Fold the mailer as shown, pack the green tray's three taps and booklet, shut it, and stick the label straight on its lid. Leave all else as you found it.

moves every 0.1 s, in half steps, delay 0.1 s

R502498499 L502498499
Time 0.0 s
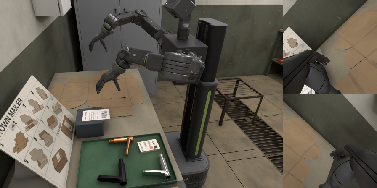C530 R433603563500600500402500482080t513490603i518589604m503590605r489590602l476588586e498562631 L463619464500600500598500518081t513510603i518411604m503410605r489410602l476412586e532564408

Lm500501500
Li498500500m500516499r500509501l500502501
Li497500500m500537488r500536496l502520506
R503500501 L503500501i496500500m501547468r502554473l505545497
Li497500500m502535463r502543456l506551473
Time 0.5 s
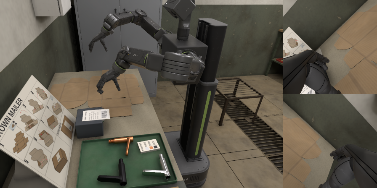C530 R433603563500600500402500482080t513490603i518589604m503590605r489590602l476588586e498562631 L463619464500600500598500518073t513510603i515411604m503439599r489435601l478425591e532564408

Lm501515474r502519460l504532460
Lm501504489
Lm500501495l500500488
Lm500500496r500500498l500500496
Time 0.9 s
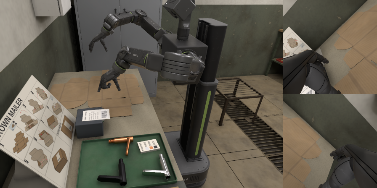C530 R433603563500600500402500482080t513490603i518589604m503590605r489590602l476588586e498562631 L463619464500600500598500518060t513511603i513412604m505463566r492466557l482467553e532564408

Rm500499500
Ri498500500m500484499r500491501l500498501
Ri496500500m500463488r500464495l502480506
Ri496500500m501453468r502447473l505455497
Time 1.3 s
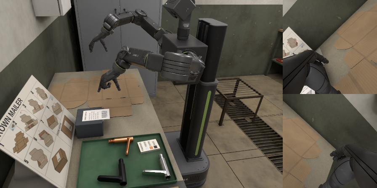C530 R433603563500600500402500482080t513490603i517589604m503579605r489584603l477586587e498562631 L463619464500600500598500518061t513511603i513412604m505463563r492467556l482468550e532564408

Ri497500500m502465463r502457456l506449473
Rm501485473l503468461
Rl502490471
Rm500499495l500500486
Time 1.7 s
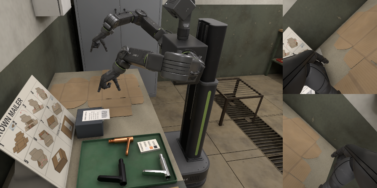C530 R433603563500600500402500482060t513489603i513589604m505537566r491533560l482532555e498562631 L463619464500600500598500518061t513511603i513412604m505463563r492467556l482468550e532564408

Rm500500496r500501496l501501495
R502494499 L502494499
R502484499e499486498 L502486499e498486501
R503470501r500500499e499472498 L502470499e498472501
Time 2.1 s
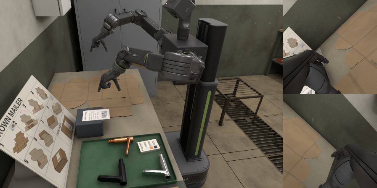C530 R433602563500600500402500482061t513489603i513589604m505537562r491534556l482533550e498562631 L463619464500600500598500518061t513511603i513412604m505463563r492467556l482468550e532564408

R503454501e499456498 L502456499e498456501
R503442501e499448498 L503442501e498448501
R502436499e499444498 L503436501e500444500
R502438499e499444498 L503438501e498444501
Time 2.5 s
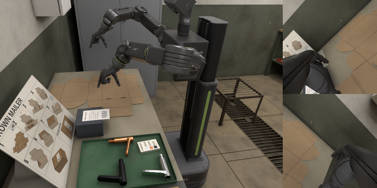C530 R433593563500600500402500482061t513489603i513589604m505537562r491534556l482533550e499554631 L463610464500600500598500518061t513511603i513412604m505463563r492467556l482468550e532556408

R502440499e499444498 L502440499e498444501
R503444501e499444498 L502442499e498446501
R503444501e499446498 L502444499e498446501
R503448501e497448499 L502448499e498448501
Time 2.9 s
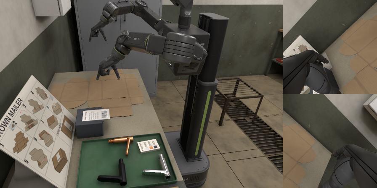C530 R433585563500600500402500482061t513489603i513589604m505537562r491534556l482533550e499546631 L463601464500600500598500518061t513511603i513412604m505463563r492467556l482468550e533549408

R502446499e497448499 L503446501e498446501
R502446499e497446499 L503446501e498446501
R502446499e497446499 L503446501e498446501
R503446501e499446498 L502446499e498446501
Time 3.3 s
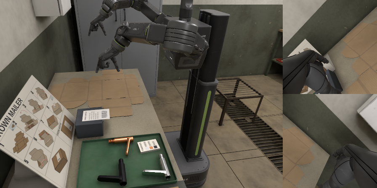C530 R433575563500600500402500482061t513489603i513589604m505537562r491534556l482533550e499535631 L463591464500600500598500518061t513511603i513412604m505463563r492467556l482468550e533538408

R503448501e499448498 L502448499e498448501
R503450501e499448498 L502450499e498450501
R502456499e497452499 L503456501e496452500
R504468498e497460499 L503468501e496462500
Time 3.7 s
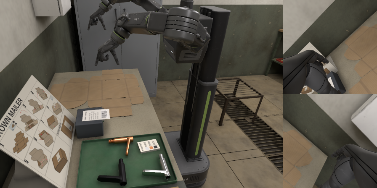C530 R433567563500600500402500482061t513489603i513589604m505537562r491534556l482533550e499527631 L463583464500600500598500518061t513511603i513412604m505463563r492467556l482468550e532529408

hold
hold
hold
hold
hold
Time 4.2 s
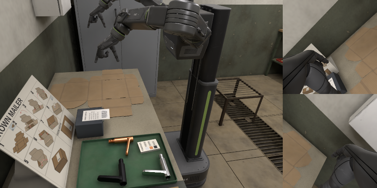C530 R433565563500600500402500482061t513489603i513589604m505537562r491534556l482533550e499524631 L463581464500600500598500518061t513511603i513412604m505463563r492467556l482468550e532526408

B495499500
B484496501
R505496502 B470493501
B457490501
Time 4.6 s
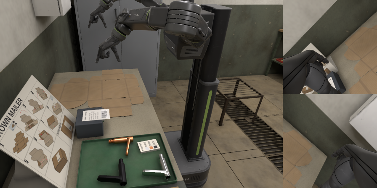C530 R437565565501600500402501482061t513489603i513589604m505537562r491534556l482533550e504524634 L467582465501600500598499518061t513511603i513412604m505463563r492467556l482468550e538526410

B447488502
B440486502
B436486502
B437486502
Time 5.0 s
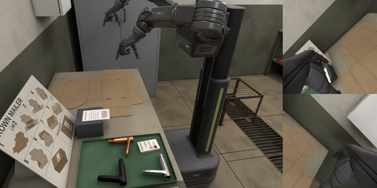C530 R458564573500600500402500482061t513489603i513589604m505537562r491534556l482533550e520524640 L489581474500600500598500518061t513511603i513412604m505463563r492467556l482468550e555526417

B441487502
B449488502
B458490502
B470493501
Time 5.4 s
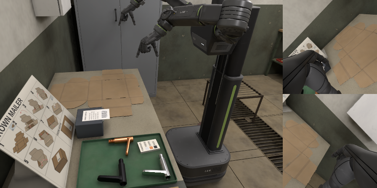C530 R482564583500600500402500481061t513489603i513589604m505537562r491534556l482533550e545524651 L513581484500600500598500519061t513511603i513412604m505463563r492467556l482468550e582526428

B484497500
hold
hold
hold
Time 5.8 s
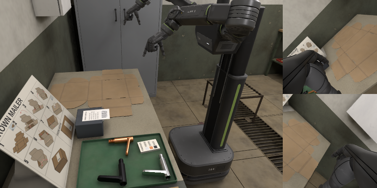C530 R486564584500600500402500481061t513489603i513589604m505537562r491534556l482533550e549524652 L516581485500600500598500519061t513511603i513412604m505463563r492467556l482468550e586526430

hold
hold
hold
hold
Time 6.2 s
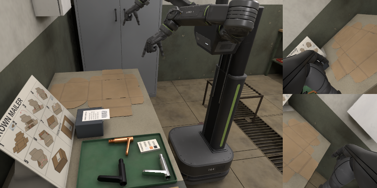C530 R485564584500600500402500481061t513489603i513589604m505537562r491534556l482533550e549524653 L516581485500600500598500519061t513511603i513412604m505463563r492467556l482468550e586526429

hold
hold
hold
hold
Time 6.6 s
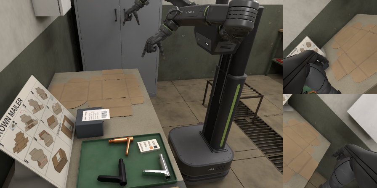C530 R485565584500600500402500481061t513489603i513589604m505537562r491534556l482533550e549524653 L516581485500600500598500519061t513511603i513412604m505463563r492467556l482468550e586526430

R480534494500498500500 L469528490500502500500
R455568487501496497500 L435558476501504497500
R432600480500494496500 L404584466500508496500
R423608479500494496500e444526457 L395592461500508496500e440536522
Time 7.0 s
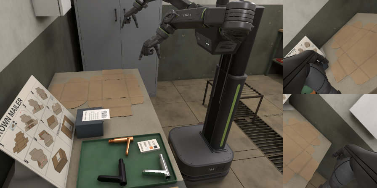C530 R479573582502600500402502479061t513489603i513589604m505537562r491534556l482533550e545526649 L508588482502600500599498517061t513511603i513412604m505463563r492467556l482468550e581530431

R425610479501494497500e444530453 L395592461500508496500e438536528
R430606481502494499500e444532448 L398590462499508498500e436540533
R432606480502494499500e443542444 L401590463499508498500e432546539
R430608481501494497500e443548440 L399590464499508498500e430552544
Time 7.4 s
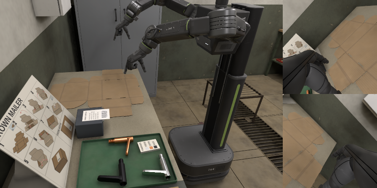C530 R468589579504600501403504476061t513489603i513589604m505537562r491534556l482533550e538530643 L492602476505600500599495513061t513511603i513412604m505463563r492467556l482468550e573534434

R428608480499494498500e445554435 L396590463501508497500e428560549
R426610480499492498500e447560429 L396590463502508499500e428568556
R428608480499492498500 L399590464500508500500
R429606479501494497500 L404590466500506500500
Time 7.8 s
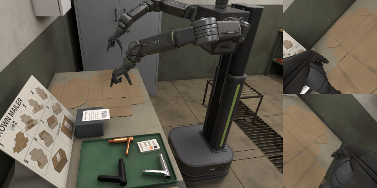C530 R454610575507600502404507472061t513489603i513589604m505537562r491534556l482533550e527540630 L473619469508600501599492507061t513511603i513412604m505463563r492467556l482468550e559546444

R432606480502494499500 L417590471500506500500
R436604480500494500500 L436592478500504500500
R448602486500496500500 L463592486
R463596490 L484586494
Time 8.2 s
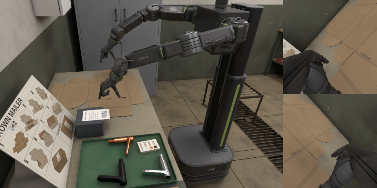C530 R444625572508600503405509469061t513489603i513589604m505537562r491534556l482533550e522551620 L461632465509600501599491505061t513511603i513412604m505463563r492467556l482468550e551558454

R480590494 L499560498
R494580496
R502554499 L504508500
R504528500
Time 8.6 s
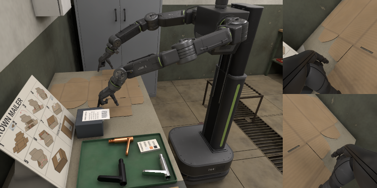C530 R440641571509600503405509469061t513489603i513589604m505537562r491534556l482533550e521567609 L460642464509600501600491505061t513511603i513412604m505463563r492467556l482468550e549568460

hold
hold
hold
R504498498500498500500
hold
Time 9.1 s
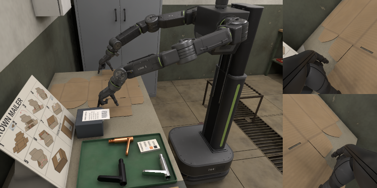C530 R440642571508600503405508469061t513489603i513589604m505537562r491534556l482533550e521568608 L460642464509600500600491505061t513511603i513412604m505463563r492467556l482468550e549568460

hold
R503496501 L507496501
hold
hold
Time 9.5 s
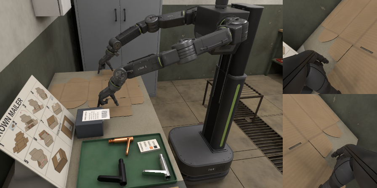C530 R440642571508600503406509468061t513489603i513589604m505537562r491534556l482533550e521568608 L460642464509600500600491505061t513511603i513412604m505463563r492467556l482468550e549568460

L505496502
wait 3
R505502502 L505500502
R507506501 L505506502
R508510503 L506510504
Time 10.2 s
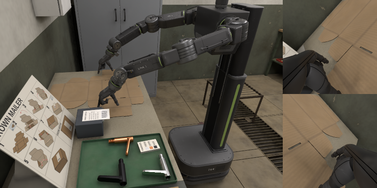C530 R440643571508600503406509468061t513489603i513589604m505537562r491534556l482533550e521568608 L460642465509600500600491505061t513511603i513412604m505463563r492467556l482468550e549568460

R507512501 L506512504
R505512502 L506512504
R505512502 L505512502
R505510502 L505510502
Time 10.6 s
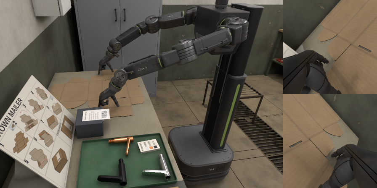C530 R440645571508600503406509468061t513489603i513589604m505537562r491534556l482533550e521569608 L460644465509600500600491505061t513511603i513412604m505463563r492467556l482468550e549569460

R504510500 L504510500
R504508500 L504508500
R506510499 L504510500
R504498500 L504496500
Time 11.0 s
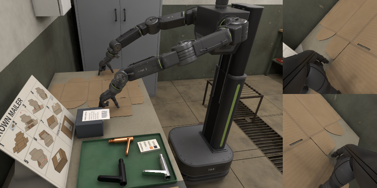C530 R440646572508600502406508468061t513489603i513589604m505537562r491534556l482533550e522571607 L461646465508600500600492505061t513511603i513411604m505463563r492467556l482468550e549571461

hold
L503496501
hold
hold
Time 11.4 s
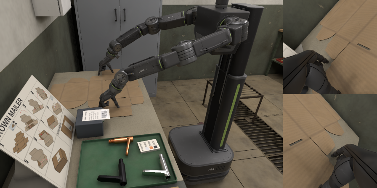C530 R440646572508600502406508468061t513489603i513589604m505537562r491534556l482533550e521571607 L461646465508600500600492505061t513511603i513411604m505463563r492467556l482468550e549571461

hold
R516498502 L515498504i499499500
R528498503502502499500 L529498507
R540498506 L547498508
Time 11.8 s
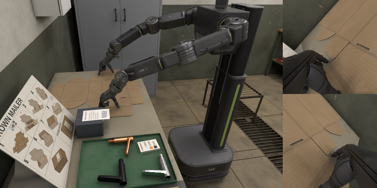C530 R441646572508600503406508468061t513489603i513590603m505537562r491534556l482533550e521569609 L462646465508600500600492505062t513511603i512410603m505463563r492467556l482468550e550569459

R549498507 L561498510
R559498511499498498500i500498501 L571498512500498500500
R568498511 L579498515e529464448
R576498513i500497501e511466554 L583498516501498497500i501502501e533466451
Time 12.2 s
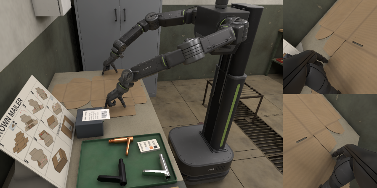C530 R448646573508600503406508468061t513489603i513590603m505537562r491534556l482533550e522565616 L471646467508600500600492505062t513511603i512410603m505463563r492467556l482468550e554565451

R580498513499498498500 L583498516501498497500e534476454
R580500513501496497500i501497501 L583498516e536482458
R580500513 L583500516502496499500
R577500512 L583498514
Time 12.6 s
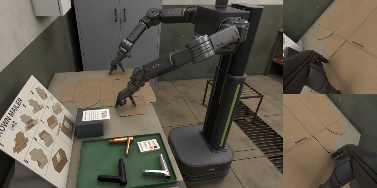C530 R461646575508600503406509467061t513489603i513589604m505537562r491534556l482533550e524560626 L484646469508600500599492506061t513511603i513411604m505463563r492467556l482468550e560560443

R577500512500498500500 L583500514
R576500513500496500500 L581498515499498498500i500501501
R576500514i500499500 L581500515499498498500
R576500514499496498500 L581500515e539500470
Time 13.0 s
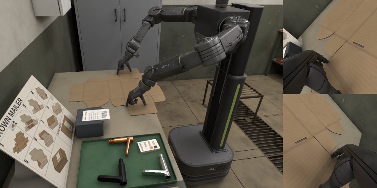C530 R475646578508600504407508465060t513489603i513588604m505537562r491534556l482533550e529559637 L499646472508600500599492508061t513511603i513412604m505463563r492467556l482468550e570560434

R573498512 L578500514500498500500e536498473
R552498508 L557498510e523498483
R528498503i500497501
hold
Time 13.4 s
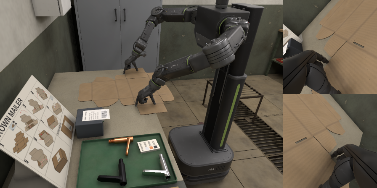C530 R484646579508600503407509464060t513489603i513588604m505537562r491534556l482533550e533559642 L509646474508600500599492509061t513511603i513411604m505463563r492467556l482468550e574560431

Ri500500501 Li500499500
R502500499i500501500
hold
hold
Ri500501499
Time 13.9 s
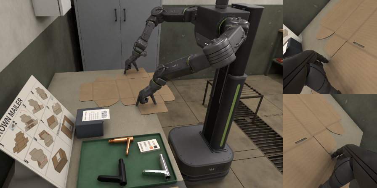C530 R484646579508600503407509464060t513489603i513588604m505537562r491534556l482533550e533559643 L509646474509600500599491509061t513511603i513410604m505463563r492467556l482468550e575559430

R504500500 L500502500
hold
Ri501500500
Ri501498501
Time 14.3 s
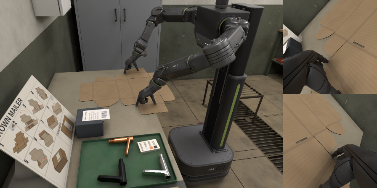C530 R485646579508600503407509464061t513489603i513589603m505537562r491534556l482533550e533559643 L509646474508600500599492509061t513511603i513411604m505463563r492467556l482468550e575560431

Ri501496502 Li500501500
Ri501494502
Ri500493502
Ri500493502
Ri500493502
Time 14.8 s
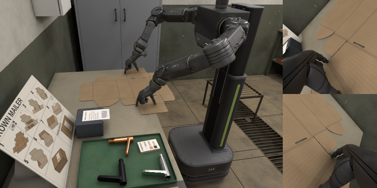C530 R485646579508600503407509464059t513489603i513587604m505537562r491534556l482533550e533559643 L509646474508600500599492509061t513511603i513411603m505463563r492467556l482468550e575560431

hold
Ri500494501
hold
Ri500494501
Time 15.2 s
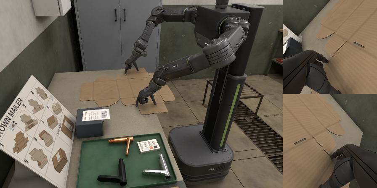C530 R485646579508600503407509464058t513489603i513584605m505537562r491534556l482533550e533559643 L509646474508600500599492509061t513511603i513411603m505463563r492467556l482468550e575560431

hold
Li500501500
Ri501494501 Li500503501
Li500504501
Li500505501
R504492500t500504501i500495500 L498490501500502500500t500496501i500509501
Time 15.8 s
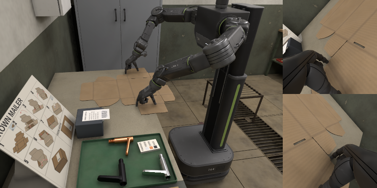C530 R485646579508600503407508464057t513489603i513582605m505537562r491534556l482533550e533559643 L509646474508600500599492509060t513511603i513413604m505463563r492467556l482468550e575560431

R505466498t500508501i500490491 L489466500502508499500t500492500i500515492
R507448490500492500500t500511496i500489486e498464501 L480452500503518501500t500489496i500516487
R509450472500478500500t500513490i500493487e492464492 L475456502502530504500t500487490i500510488
R513470455498466501500t500512487i500499494 L476476504502540505500t500488487i500502494
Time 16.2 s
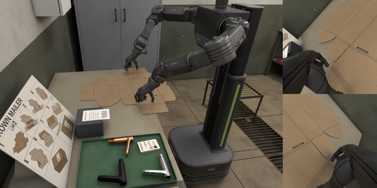C530 R485639578508600503409509460038t513502601i513569593m505537562r491534556l482533550e533555643 L506640474508600501600492501038t513498600i513431593m505463563r492467556l482468550e575556430

R514490443498458501500t500509492 L474492505502546505500t500491493i500500499e496494502
R512500438496456502500t500508500i501491498m501500499r500500498l500500499 L475500507504548505500t500491500i501509498m500500498r500500498l500499498e492506506
R513504440496456502500t500500499i500499500m501500500r500500499l500499500 L475502507504550505500t500500499i500501500m500500499r500499500l500499500e492510506
R515504439496456502500t500503497i500496499e478502464 L477504508504550505500t500497497i501504499l501500500e483504512
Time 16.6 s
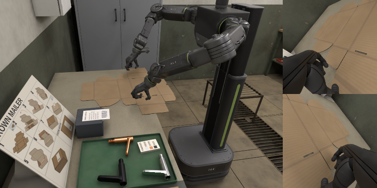C530 R487638568506600504421507439025t513512594i514564591m505537562r491534555l482533550e530553639 L502640475506600501596494474025t513488594i514437591m505463562r492466555l482467549e574555431

R515504441496454502500t500499497i499504501m500500501e479508463 L476504506503550507500t500501497i500496501m500500501r500500501e483508512
R515504439496454502500e480510461 L476504506503548507500t500501498i500497500e485516511
R513506440497454503500e481506456 L476502506503548507500e489530509
R513506440497456503500i500501500e479510457 L476504506503548507500e491544510
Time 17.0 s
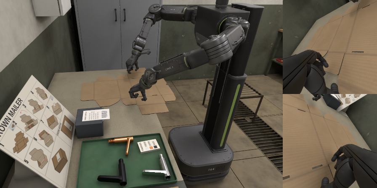C530 R489639557504600504440506420028t513511591i513567592m506537562r491534555l482532550e527554633 L497641476503600501585498448028t513489591i513433591m505463562r492466556l483467550e572558432

R515506439497456503500e484518459 L475502509505550507500e490552513
R515504439496456502500e485526461 L477504508505550507500
R515504441498454501500e483524457 L477504508505550507500
R514508442498454501500e486528454 L477504508503550507500
